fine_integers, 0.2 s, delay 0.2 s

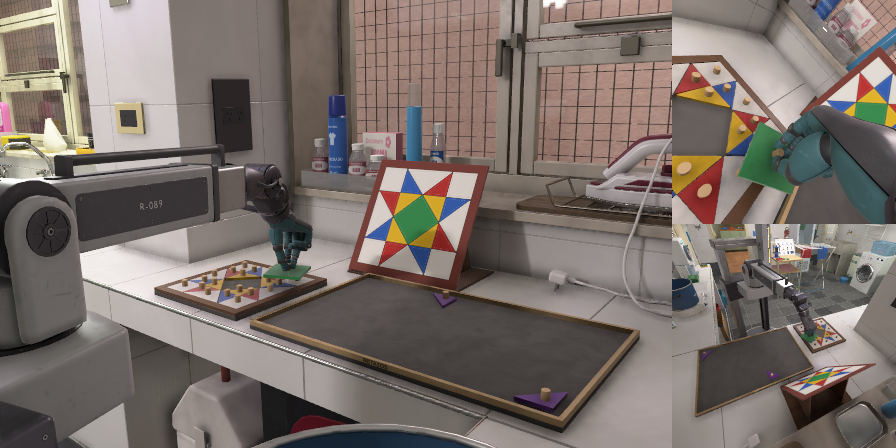R 711 11 940, 0 -1 -100, 100 0 0, 5, tips 15 39 122, 23 62 122, 6 56 123, -8 30 71, -17 31 63. Base. Camera -388 -659 1307, 87 44 -21, 44 -90 -3
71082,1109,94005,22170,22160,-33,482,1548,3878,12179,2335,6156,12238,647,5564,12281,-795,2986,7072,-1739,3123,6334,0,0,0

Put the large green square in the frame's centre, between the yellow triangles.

70346,9704,93545,19276,24830,28,0,1543,4346,12001,2283,5880,12172,638,5365,12201,-801,2985,6891,-1684,3139,6387,2,0,0
